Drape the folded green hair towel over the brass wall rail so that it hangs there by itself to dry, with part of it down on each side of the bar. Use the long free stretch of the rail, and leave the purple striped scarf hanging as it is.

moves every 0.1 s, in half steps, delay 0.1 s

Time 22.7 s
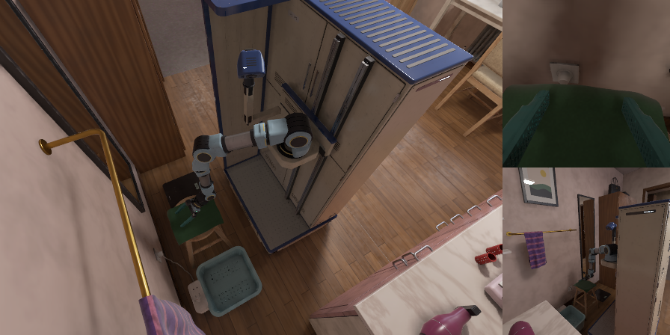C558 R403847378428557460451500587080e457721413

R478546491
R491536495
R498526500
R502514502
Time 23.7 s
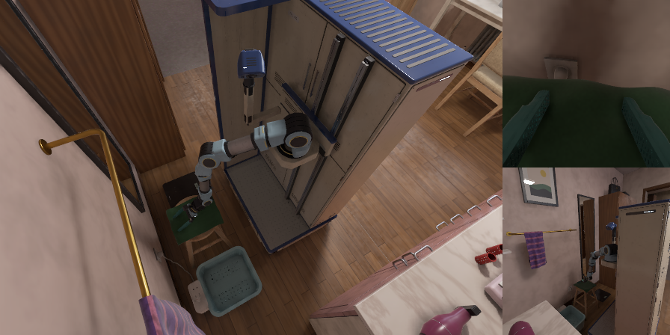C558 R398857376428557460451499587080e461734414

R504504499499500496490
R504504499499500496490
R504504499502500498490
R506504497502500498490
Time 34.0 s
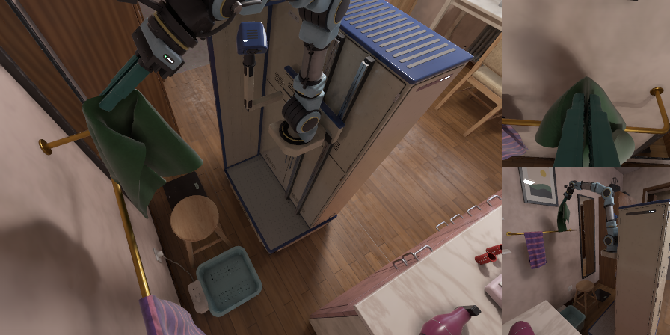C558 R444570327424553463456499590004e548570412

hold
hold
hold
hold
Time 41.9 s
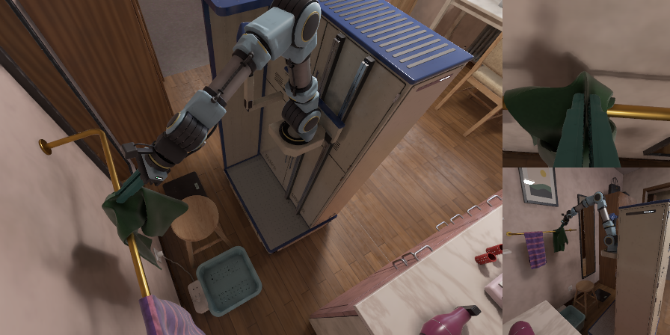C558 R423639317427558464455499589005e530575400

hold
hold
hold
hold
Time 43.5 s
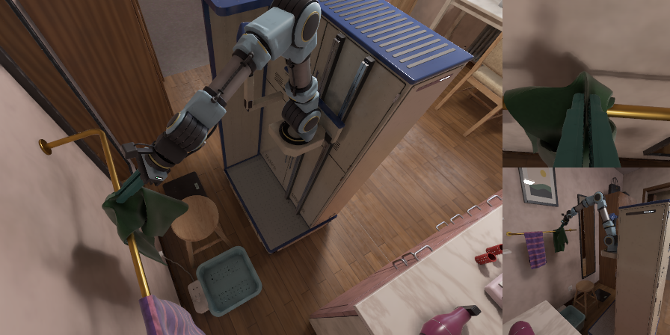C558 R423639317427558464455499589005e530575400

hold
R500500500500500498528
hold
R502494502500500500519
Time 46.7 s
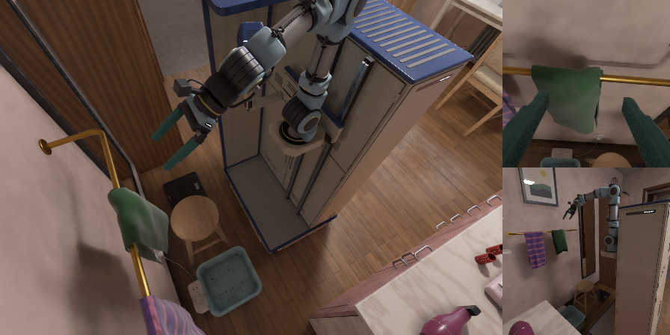C558 R453613333427558464455500589080e561570420

hold
hold
hold
hold
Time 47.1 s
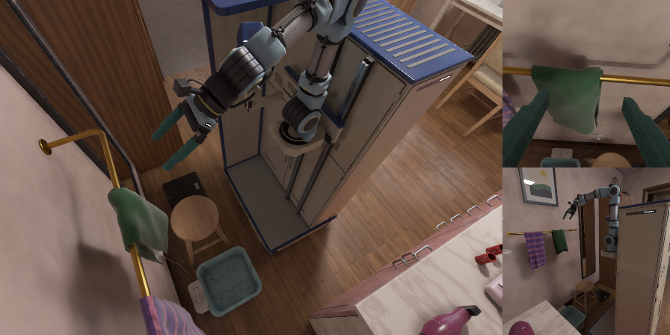C558 R453613333427558464455500589080e561570420

done
